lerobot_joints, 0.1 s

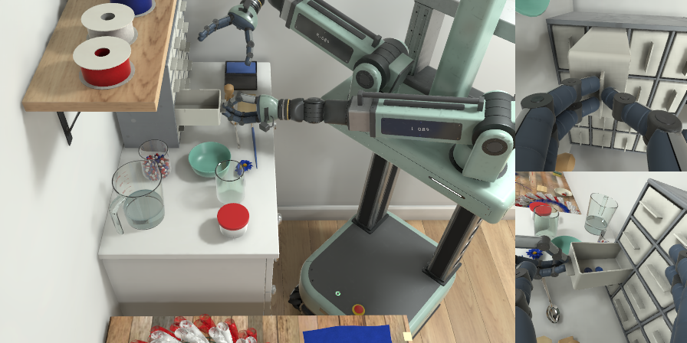R joints 85 102 12 73 -105 -16, 309 -523 241, 90 29 -32, 40 -84 37, 126, tips 0 -75 146, 12 74 147, -12 74 147. L joints -64 79 40 65 10 117, 387 -436 119, 57 -81 -11, 7 -9 99, 0, tips 0 9 146, 12 -9 147, -12 -9 147. Torso joints 673. Camera 1140 398 1083, -49 -46 -74, -70 72 1
{"right_j1.pos": 84.7, "right_j2.pos": 101.8, "right_j3.pos": 12.1, "right_j4.pos": 73.3, "right_j5.pos": -105.3, "right_j6.pos": -15.7, "right_grip.pos": 100, "right_thumb_x.pos": 0.0, "right_thumb_y.pos": -74.9, "right_thumb_z.pos": 145.6, "right_index_x.pos": 11.5, "right_index_y.pos": 73.6, "right_index_z.pos": 146.7, "right_middle_x.pos": -11.5, "right_middle_y.pos": 73.6, "right_middle_z.pos": 146.7, "left_j1.pos": -64.0, "left_j2.pos": 79.2, "left_j3.pos": 39.7, "left_j4.pos": 64.7, "left_j5.pos": 10.0, "left_j6.pos": 116.8, "left_grip.pos": 0, "left_thumb_x.pos": 0.0, "left_thumb_y.pos": 8.6, "left_thumb_z.pos": 145.5, "left_index_x.pos": 11.5, "left_index_y.pos": -8.7, "left_index_z.pos": 146.7, "left_middle_x.pos": -11.5, "left_middle_y.pos": -8.5, "left_middle_z.pos": 146.9, "t1.pos": 673.5}

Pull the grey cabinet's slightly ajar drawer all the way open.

{"right_j1.pos": 84.7, "right_j2.pos": 101.7, "right_j3.pos": 12.5, "right_j4.pos": 73.3, "right_j5.pos": -105.3, "right_j6.pos": -15.7, "right_grip.pos": 100, "right_thumb_x.pos": 0.0, "right_thumb_y.pos": -74.9, "right_thumb_z.pos": 145.6, "right_index_x.pos": 11.5, "right_index_y.pos": 73.6, "right_index_z.pos": 146.8, "right_middle_x.pos": -11.5, "right_middle_y.pos": 73.6, "right_middle_z.pos": 146.8, "left_j1.pos": -63.2, "left_j2.pos": 79.3, "left_j3.pos": 22.8, "left_j4.pos": 62.1, "left_j5.pos": 6.6, "left_j6.pos": 118.0, "left_grip.pos": 6, "left_thumb_x.pos": 0.0, "left_thumb_y.pos": 13.6, "left_thumb_z.pos": 145.5, "left_index_x.pos": 11.5, "left_index_y.pos": -13.7, "left_index_z.pos": 146.7, "left_middle_x.pos": -11.5, "left_middle_y.pos": -13.5, "left_middle_z.pos": 146.9, "t1.pos": 673.5}
